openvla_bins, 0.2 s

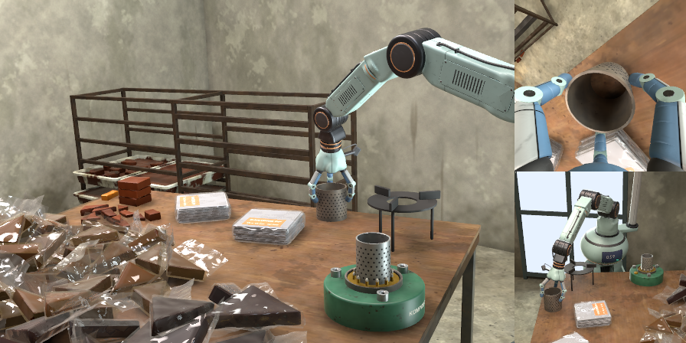R 219 64 1806, 7 87 49, -5 50 -87, 92, tips 0 -54 147, 47 27 147, -47 27 147. Base. Camera 575, -5 -97 -24

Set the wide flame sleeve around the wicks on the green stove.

128 128 128 128 128 128 138 128 133 128 121 124 127 135 124 127 128 128 128
